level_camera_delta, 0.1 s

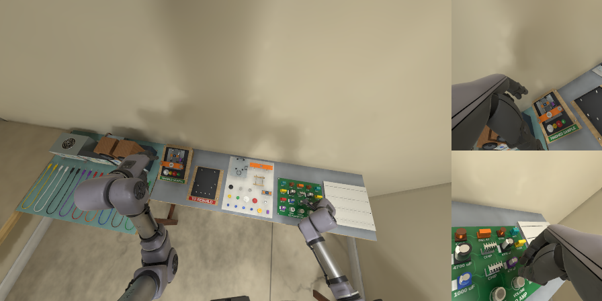R 460 833 76, 0 100 0, 86 0 51, 3, tips 15 38 125, 21 56 125, 5 56 125, -11 40 66, -27 38 59. L -290 556 178, -7 100 6, -5 6 -100, 96, tips 15 12 123, 26 -105 124, 5 -106 125, -16 -106 122, -40 -102 103. Base. Head -6 64. Camera 930, 0 90 43, 100 0 0

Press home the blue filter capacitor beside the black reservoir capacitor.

R462502520t500500500i500500500m500500501r500500500l500500499 L500500500t500500500l500500500 B500500500
